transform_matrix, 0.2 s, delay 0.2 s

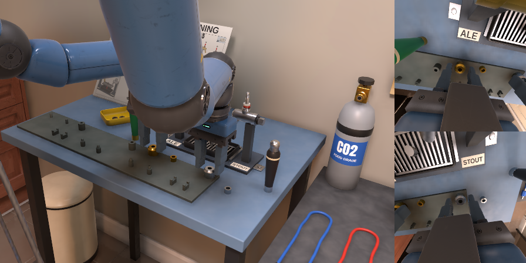R 531 -64 879, 0 0 -100, 0 -100 0, 40. L 533 100 879, 0 0 -100, 1 -100 0, 40. Base. Camera -143 -435 1360, 76 46 -46, 54 -84 4
right matrix: 1.000 0.004 -0.001 0.531 0.004 -1.000 -0.001 -0.064 -0.001 0.001 -1.000 0.879; gripper: 0.040
left matrix: 1.000 0.007 -0.002 0.533 0.007 -1.000 -0.001 0.100 -0.002 0.001 -1.000 0.879; gripper: 0.040
base: 0.000 0.000 0.000

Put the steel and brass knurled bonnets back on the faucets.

right matrix: 1.000 0.004 0.001 0.531 0.004 -1.000 -0.001 -0.064 0.001 0.001 -1.000 0.865
left matrix: 1.000 0.007 0.000 0.534 0.007 -1.000 -0.001 0.100 0.000 0.001 -1.000 0.865
